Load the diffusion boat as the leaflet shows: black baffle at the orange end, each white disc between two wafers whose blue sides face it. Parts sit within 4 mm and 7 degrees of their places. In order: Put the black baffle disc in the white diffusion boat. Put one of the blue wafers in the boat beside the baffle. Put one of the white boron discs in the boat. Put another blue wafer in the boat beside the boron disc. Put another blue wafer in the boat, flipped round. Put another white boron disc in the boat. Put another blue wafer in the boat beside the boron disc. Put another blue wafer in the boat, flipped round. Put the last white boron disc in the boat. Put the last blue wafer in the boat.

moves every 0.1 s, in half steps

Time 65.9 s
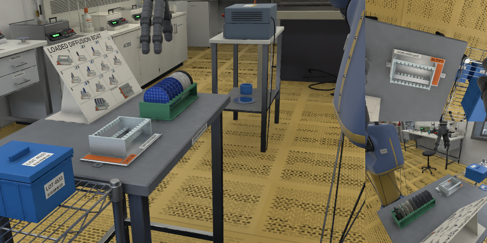C520 R483542534500600500480500402153t500408677i515590678m485590678e547439626

R503498497t500501500i500498500m500503499
Rt500493496i500499499m500513494
Rt500494496i500499499
Rt500496497i500497499
Rt500500499i500495500
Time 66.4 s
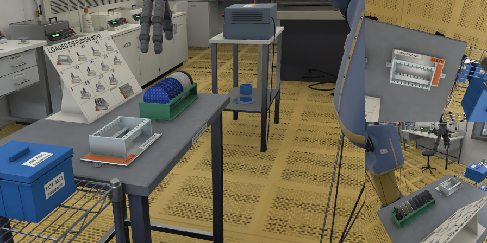C520 R483542534500600500480500402153t500403673i515586678m485602673e547440626

Rt500503501i500494501
Rt500503501i500493501
Ri500493501
Ri500494500
Rt500501500i500494500
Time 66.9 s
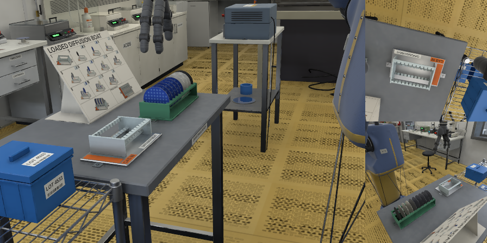C520 R483542534500600499480500402153t500407674i515576679m485603672e547440626

Rt500502500i500494500
Rt500503501i500494500
Rt500504501i500495500
Rt500504501
Rt500504501
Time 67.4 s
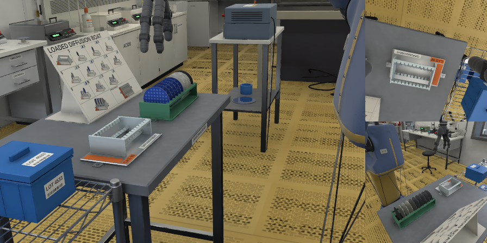C520 R483542534500600499480500402152t500411675i515569678m485603672e547440626

Rt500504501
R503496494t500504501
hold
Rt500503500
Rt500503500
Rt500504500
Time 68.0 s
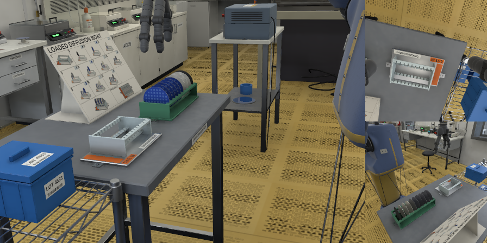C520 R483542534500600500480500402145t500418676i515569678m485603672e547439625

Rt500504501 B500499501
Rt500504500 B501492505
Rt500504500 B504480512
Rt500504500 B506468520
Rt500504500 B508457527
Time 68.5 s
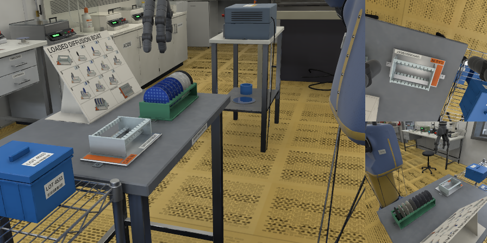C520 R484542536500600500484500401139t500425677i515569678m485603672e545439629

Rt500505500 B510448533
Rt500505500 B512443536
R503498500t500505500 B512443536
Rt500505500 B511445534
B510451530
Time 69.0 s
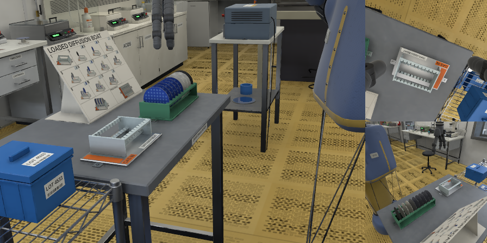C520 R487542545500600499497500400131t500432677i515569678m485603672e535439644

B508460525
B505472518
Rt500500499 B502485509
Rt500499500
Rt500499500
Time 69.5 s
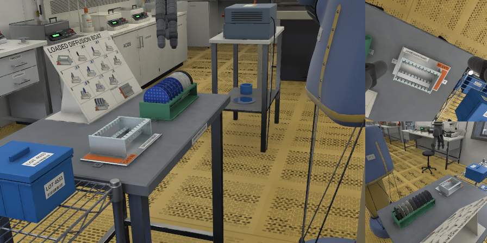C520 R488542547500600500501500400131t500433676i515569678m485603672e531439649

hold
hold
hold
hold
hold
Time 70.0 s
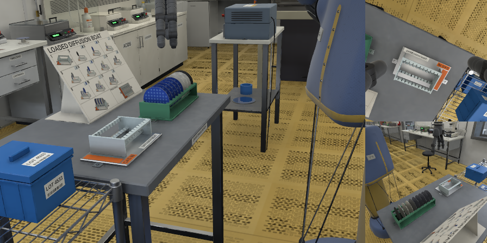C520 R488542548500600499501499400131t500432676i515569678m485603672e531439650

R505498515500496500500
R507498539500490500500
R506498572500482500500
R510498595500476500500e512488583
R511498607500474500500e518486594
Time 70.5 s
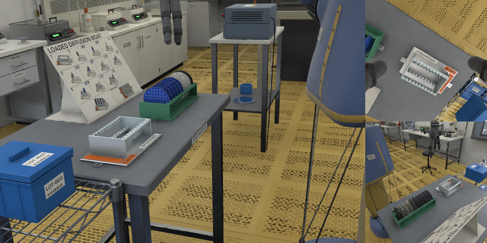C520 R488542564500600499515499401131t500432676i515569678m485603672e532438664

R511498607501474499500e521488594
R511496604501474499500e521490591
R510498603501474499500e524492588
R511498604503472500500e529494588
R510498606503472500500e532496585
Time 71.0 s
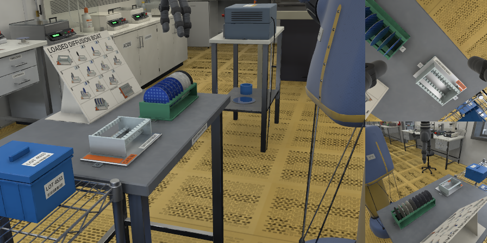C520 R490542589500600499537499407131t500432676i515569678m485603672e539435689

R511496604501474499500e535498585
R511498604501474499500e536498584
R510498606503474500500e540500582
R510498606503474500500e543502579
R511500604501474499500e545506578
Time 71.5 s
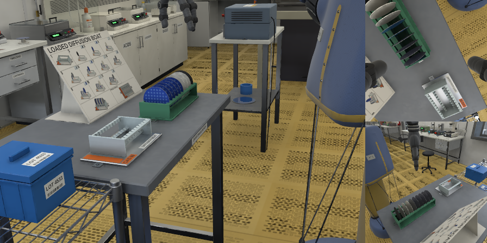C520 R492542621500600499560499420131t500432676i515569678m485603672e549434712

R513502603500474500500e543508577
R510510603501474501500e540512577
R511518602503474500500e537518574
R511530599503476500500e533526570
R511540596503476500500e530532570
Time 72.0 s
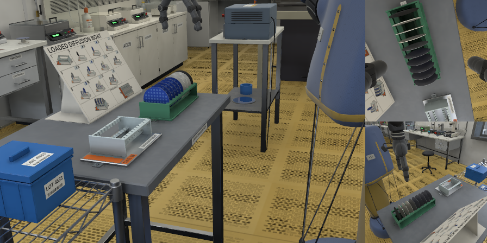C520 R494547648500600499577500437131t500432676i515569678m485603672e560438733

R511552590503478500500e523536566
R509562583501480501500e517540563
R508572573501482501500e510546559
R509580563500484500500e500552552
R508590549501486499500e490552543
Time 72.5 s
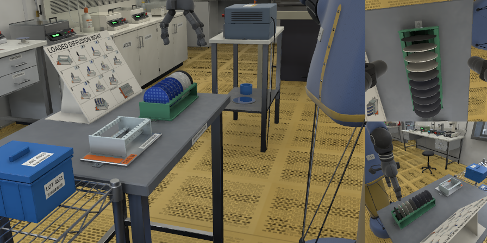C520 R495566669500600499587499451131t500432676i515569678m485603672e564449749

R507592537501490501500
R503578520501494501500e475558532
R504552507e472560529
R504526498e481542520
hold
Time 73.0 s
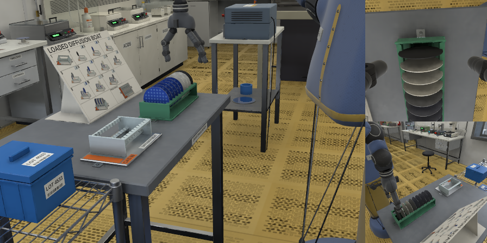C520 R495582673500600500589500455131t500432676i515569678m485603672e559462756

hold
hold
hold
hold
R500498500
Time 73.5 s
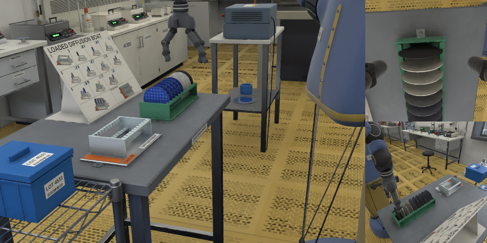C520 R495582673500600500589500454131t500432676i515569678m485603672e558462756

R500496500
hold
hold
hold
R494518500
R486540500500502500500
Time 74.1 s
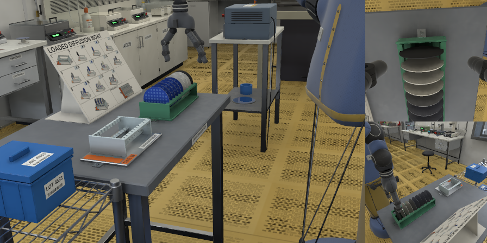C520 R495582673500600500589500454131t500432676i515569678m485603672e558463756

R483572500
R487588499e459548500
R494580500e465556508
R500554497e476560519
R504524498e489544517
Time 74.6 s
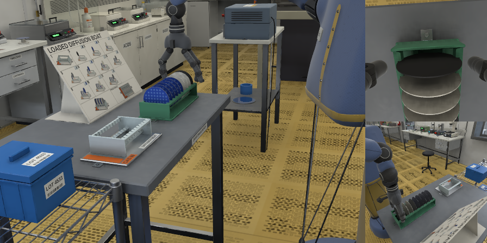C520 R491602674501600500589499454131t500432676i515569678m485603672e548474757

R504506498e497522511
hold
hold
hold
hold
hold
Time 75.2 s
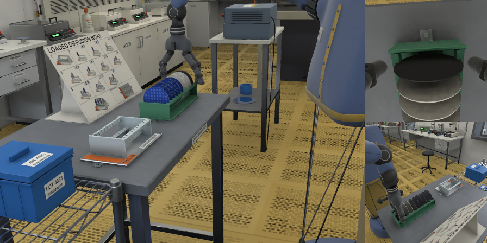C520 R491603674500600500589500454131t500432676i515569678m485603672e548477758

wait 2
Rt500502500i500495501
Rt500508501i500493501
Ri500493501
Rt500507501i500493501
Rt500504500i500495500
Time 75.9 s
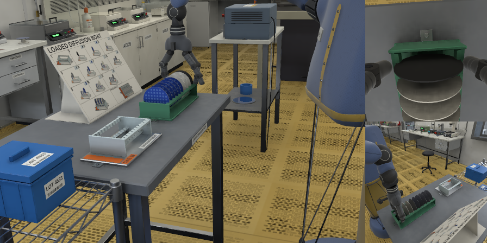C520 R491603674500600500589500454120t500440677i515561680m485603672e548477758

Ri500496500
Rt500502500i500495500
Rt500503500
hold
Rt500503500
Rt500503500
hold
R501496499
R503484497
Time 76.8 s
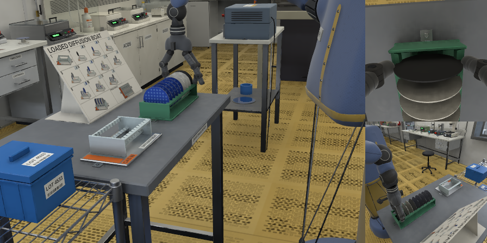C520 R491603674500600500589500454116t500443677i515560680m485603672e548477758

R503474497
R503478497
hold
Ri500498500
Rt500502500i500497500
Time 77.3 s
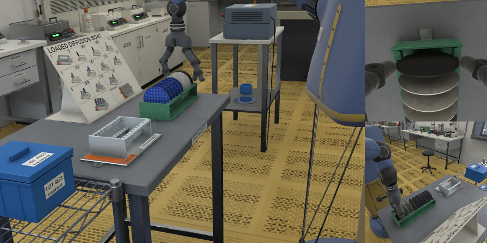C520 R491600674500600500589500454113t500445677i515557680m485603672e549475758

hold
Rt500502500
hold
Rt500502500
hold
Rt500503500
R501500496
R501502496
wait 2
Rt500496500i500507499
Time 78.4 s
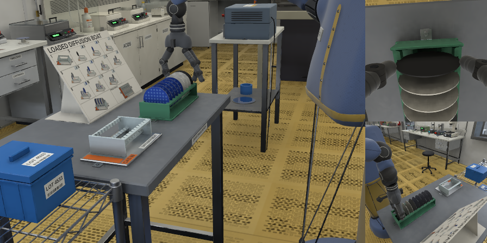C520 R491600673500600500589500454112t500446677i515557680m485603672e549475758

hold
Rt500495500i500507500
Rt500494500i500506500
R503496497t500492500i500505500
Rt500492499
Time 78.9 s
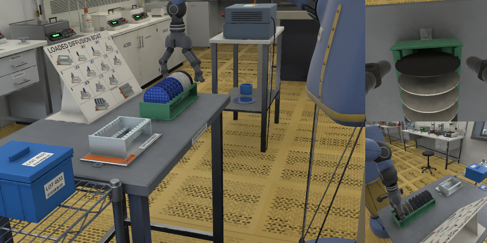C520 R491600673500600500589500454126t500436677i515567679m485603672e549476758

Ri500502499
hold
hold
R501508499t500500499
R501516499t500501500
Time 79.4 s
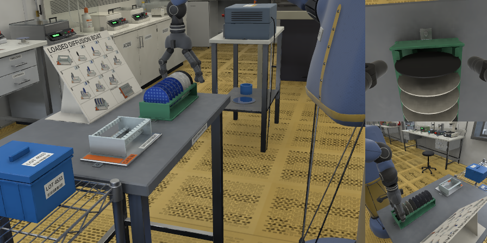C520 R491602673500600500589500454130t500433676i515568678m485603672e548476758

R501512499t500501500
Rt500501500
hold
hold
hold
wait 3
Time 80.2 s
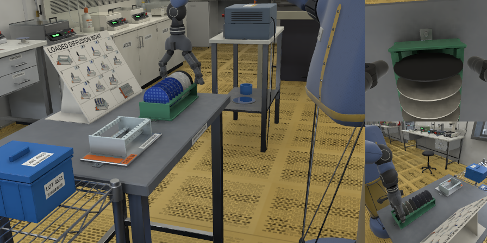C520 R491603673500600500589500454129t500434676i515568678m485603672e548477758

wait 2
Rt500503500i500495501
Rt500508501i500493501
Rt500508501i500493501
Rt500507501i500493501
Rt500504500i500494500
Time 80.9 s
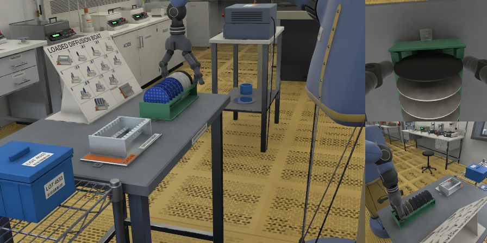C520 R491603673500600500589500454117t500443677i515561679m485603672e548477758

Rt500503500i500495500
Ri500494500
Rt500503500
Rt500504500
hold
Rt500505500
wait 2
R504486498
R504474498
hold
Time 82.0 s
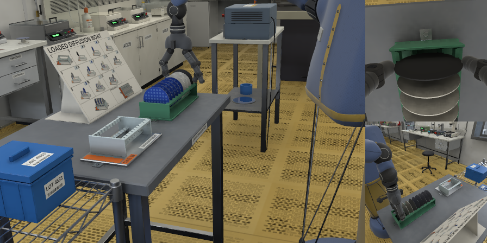C520 R492601673500600500589500454115t500444677i515560679m485603672e549476758

R501488499
R500496497
hold
hold
hold
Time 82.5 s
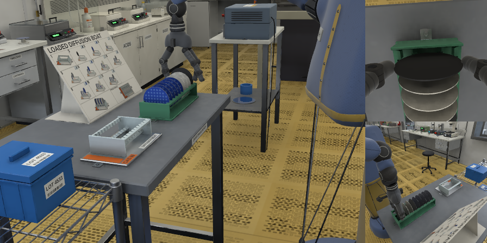C520 R491600673500600500589500454115t500444677i515560679m485603672e549476758

R504496498
hold
R503496497
hold
hold
hold
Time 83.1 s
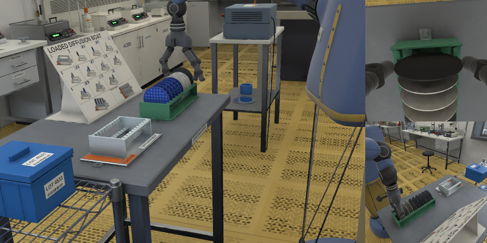C520 R492600673500600500589500454115t500444677i515560679m485603672e549476758

R503478497e508488500
R503454497
R503422497
R503400497e532460498
R498390487e528450488
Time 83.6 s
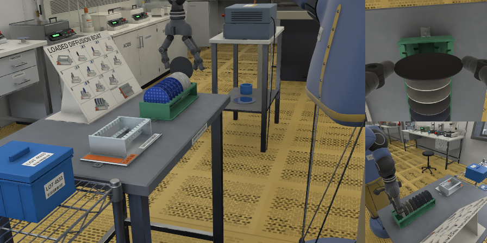C520 R492588673500600499589500454115t500444677i515560679m485603672e555469758

R492396473e513450474
R482422450e486458457
R472452424e462466439
R465480406e443476427
R462492398e436484420
